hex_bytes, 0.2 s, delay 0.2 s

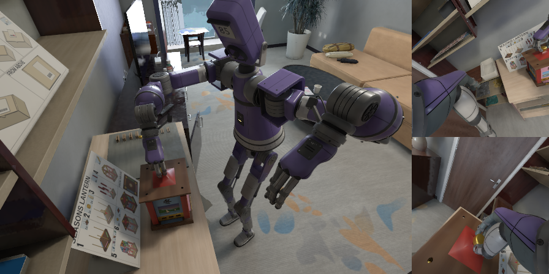R -195 629 576, 2 100 0, 21 0 -98, 19, tips 14 30 124, 24 64 125, 6 64 125, -10 43 56. L 180 430 334, 0 100 0, 86 0 51, 96, tips 15 12 123, 21 -106 124, 4 -106 125, -13 -107 122. Base. Camera 893, -3 63 77, 100 4 0

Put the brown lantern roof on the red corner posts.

7FF7FF80D800800800F60800800800800800800800800800800800800800800800800800800000800800800800800800800800800800800800800800800
